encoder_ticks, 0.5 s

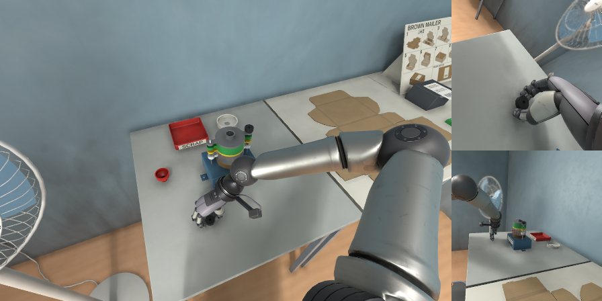R joints 114 60 44 123 -65 -31 -46, 376 -88 12, 0 0 -100, 10 100 0, 26, tips 12 19 104, 20 58 105, 5 58 105, -8 36 46. Torso joints 629. Base. Head -22 48. Camera 124 -32 581, 62 -26 -74, -38 -92 0
3343,2730,2543,3447,1311,1691,1525,26,12,19,104,20,58,105,5,58,105,-8,36,46,629,0,0,2048,1793,2590

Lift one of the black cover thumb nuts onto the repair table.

3343,2730,2544,3447,1311,1690,1525,35,13,15,104,20,63,105,5,64,105,-8,34,54,629,0,0,2048,1795,2590
